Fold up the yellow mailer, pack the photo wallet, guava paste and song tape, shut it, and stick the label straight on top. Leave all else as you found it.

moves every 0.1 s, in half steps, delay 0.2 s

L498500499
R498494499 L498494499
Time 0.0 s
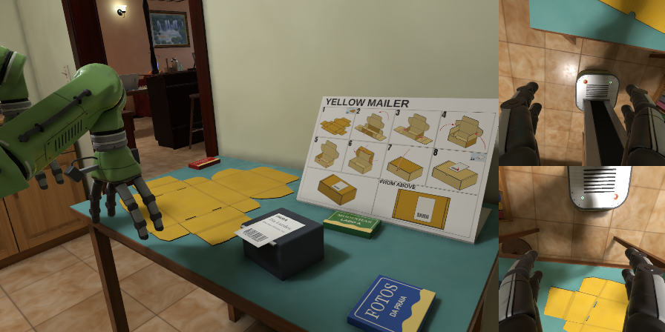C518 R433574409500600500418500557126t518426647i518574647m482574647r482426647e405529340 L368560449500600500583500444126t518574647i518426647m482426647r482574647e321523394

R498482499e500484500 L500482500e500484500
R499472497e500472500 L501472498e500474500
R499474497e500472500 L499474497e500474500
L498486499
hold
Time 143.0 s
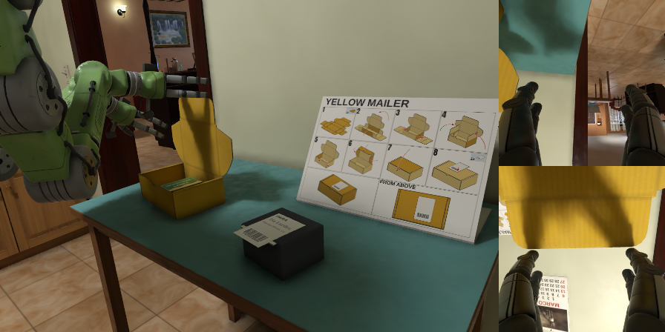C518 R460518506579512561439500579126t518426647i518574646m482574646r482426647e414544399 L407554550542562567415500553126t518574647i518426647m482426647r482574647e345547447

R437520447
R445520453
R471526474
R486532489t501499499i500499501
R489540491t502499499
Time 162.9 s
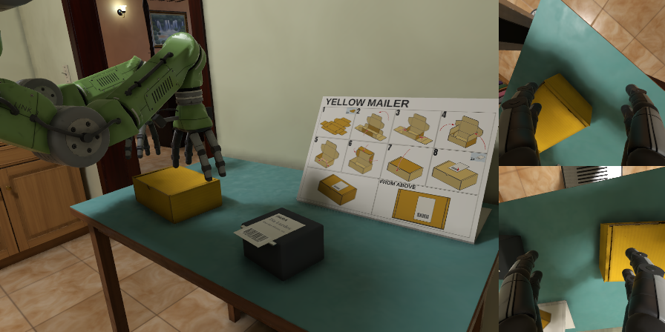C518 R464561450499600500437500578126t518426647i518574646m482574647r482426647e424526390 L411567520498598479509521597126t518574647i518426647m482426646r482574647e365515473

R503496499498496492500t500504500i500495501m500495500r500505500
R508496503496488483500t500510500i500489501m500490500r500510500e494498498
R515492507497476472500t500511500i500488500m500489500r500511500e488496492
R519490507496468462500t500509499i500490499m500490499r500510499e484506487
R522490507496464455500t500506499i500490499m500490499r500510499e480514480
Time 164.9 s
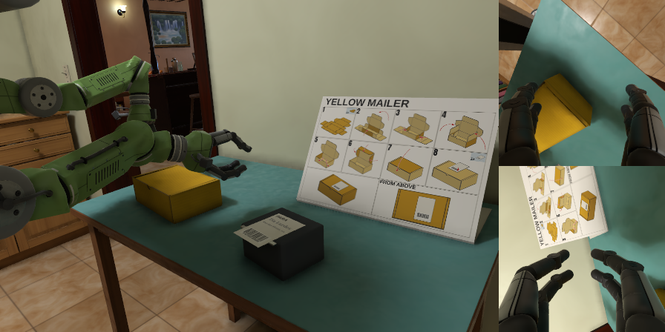C518 R491560459582525552475597492026t518476646i518518646m482518646r482482646e406540357 L411567520498598479509521597126t518574647i518426647m482426646r482574647e365515473

R508504498t500514496i500485494m500485494r500515494
R501502498499498497500t500501500i500505501m500504501r500496501
R499500497t500497502
Rm500512504
Rt500498501
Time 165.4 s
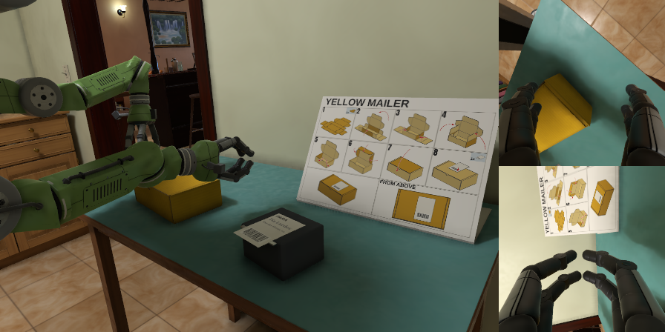C518 R492561460579518558486598489022t518480646i518518646m482518646r482482646e403541357 L411567520498598479509521597126t518574647i518426647m482426646r482574647e365515473

hold
Rr500499500 B495497500
B486491500
B476483500
B468477501
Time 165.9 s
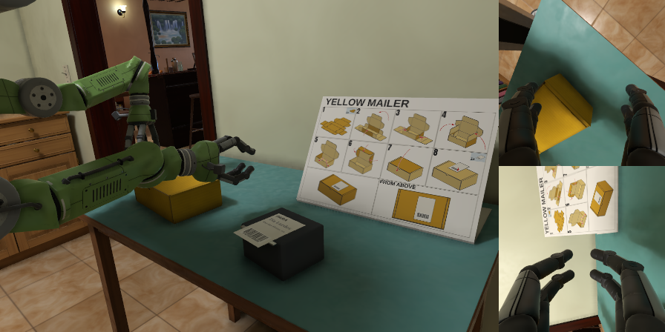C518 R492561456579518558486598489026t518479647i518521646m482520647r482479646e403541354 L410568517498598479509521597126t518574647i518426647m482426646r482574647e365515470

B460472501
B454468500
B450465500
B448464501
B447463501
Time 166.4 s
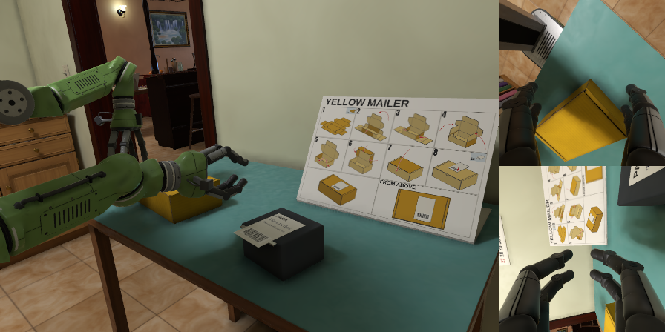C518 R487561430579518558486598489026t518479647i518521646m482520647r482479646e398541327 L406567490498598480509521597126t518574647i518426647m482426646r482574647e360515443

B448464500
B451466500
B456470500
B462474500
B470479500
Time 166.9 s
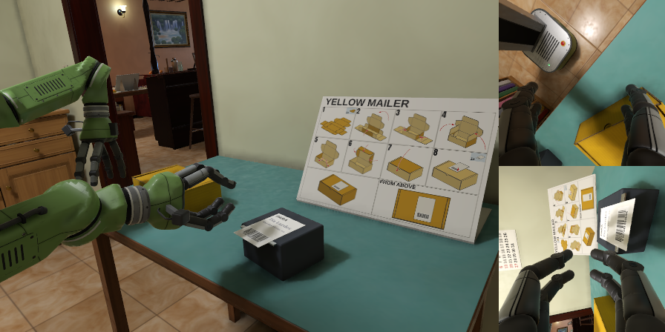C518 R482560397579518559486598490026t518479647i518521646m482520647r482479646e393541295 L400567457498598480508520598126t518574647i518426647m482426646r482574647e354515410

B479485501
B489493500
hold
hold
hold
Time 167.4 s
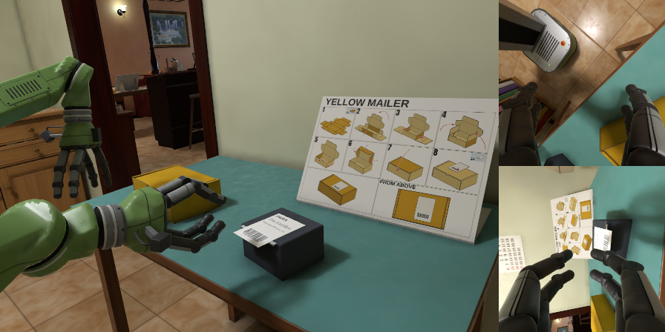C518 R479560385579518559486598490026t518479647i518521646m482520647r482479646e391541283 L398567445498598480508520598126t518574647i518426647m482426646r482574647e352515399

hold
hold
hold
hold
hold
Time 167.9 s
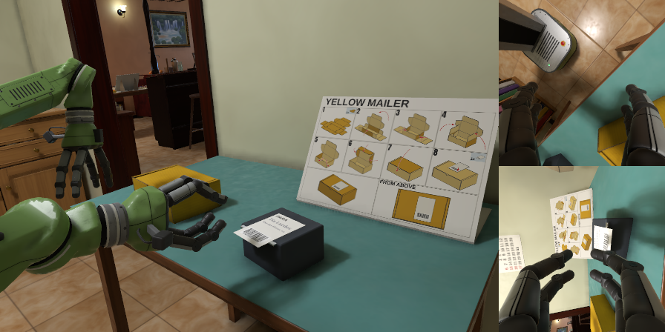C518 R479561386579518558486598489026t518479647i518521646m482520647r482479646e390541283 L398567446498598480508521598126t518574647i518426647m482426646r482574647e352515399

hold
R503512499
R506528499
R512550500
R519568503501498498500
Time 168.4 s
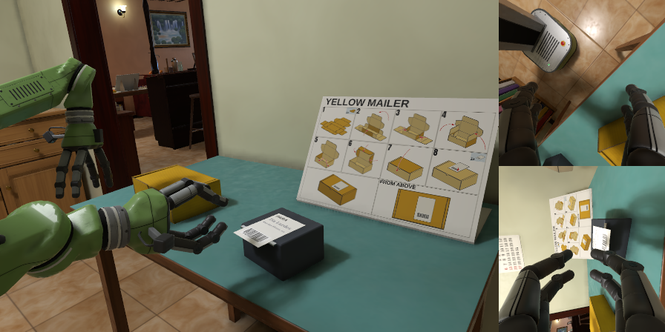C518 R480564386579518558486598489026t518479647i518521646m482520647r482479646e391542284 L398567446498598479508521597126t518574647i518426647m482426646r482574647e352515399

R526568507
R530556512
R533534519
R533514523
R529502521
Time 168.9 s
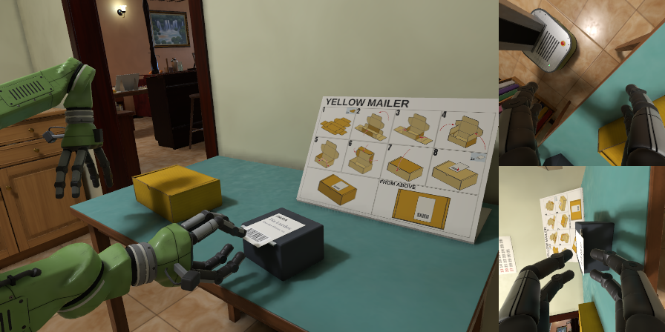C518 R488579389579517559487599490026t518479647i518521646m482520647r482479646e394548292 L398567446498598479508521597126t518574647i518426647m482426646r482574647e352515399

R522500517
R512500510
hold
hold
hold
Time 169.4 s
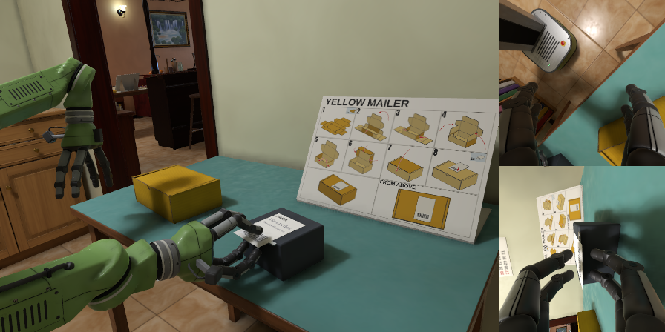C518 R493580394579517559486599489026t518479647i518521646m482520647r482479646e398548298 L398567446498598479508521597126t518574647i518426647m482426646r482574647e352515399

hold
Rt500509500i500491500m500491500r500509500
Rt500515499i500489500m500489499r500511500
Ri500489499m500488499r500511499
Rt500506499i500491499m500492499r500508499
Rt500504499
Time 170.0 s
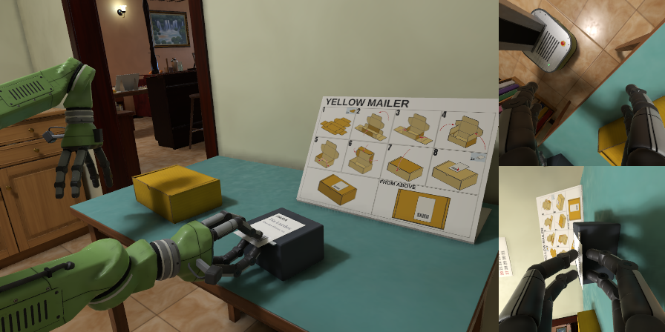C518 R493579394579517559486599489002t518492646i518510646m482509646r482490646e398548298 L398567446498598479508521597126t518574647i518426647m482426646r482574647e352515399

Rt500505498
Rt501507498r500504499
Rt501507497m500498499r500506498
Rt501508496r500508497
Rt500508496i500497499m500497498r500508497
R499502497t499508496i500496498m500496498r500508496
Rt499507496i500495497m500494497
R498502496
R491496492
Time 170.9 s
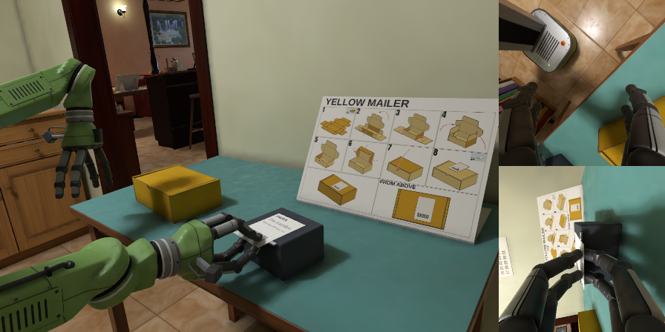C518 R493579394579517559487599490000t518495645i518507646m482507645r482494645e398548298 L398567446498598479508521597126t518574647i518426647m482426646r482574647e352515399

R482486484
R470464476t500498501i500497499m500497499r500499500
R462442471t501495503i500494499m500495499r500497502
R462426473t501494503i500492498m500494498r500496502
R469428475t501496502i500492497m500493497
